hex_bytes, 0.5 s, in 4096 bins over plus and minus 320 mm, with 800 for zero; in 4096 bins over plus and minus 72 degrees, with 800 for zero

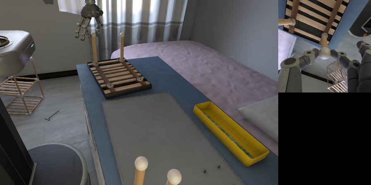R -273 331 1098, 0 100 0, -67 0 -74, 27, tips 0 -26 175, 30 94 177, 0 24 178, -30 95 176. Base. Camera 1366, 4 57 82, 100 -7 0

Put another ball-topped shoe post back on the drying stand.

80580E805800800800EBA800800800800800800800800800800800800800800800
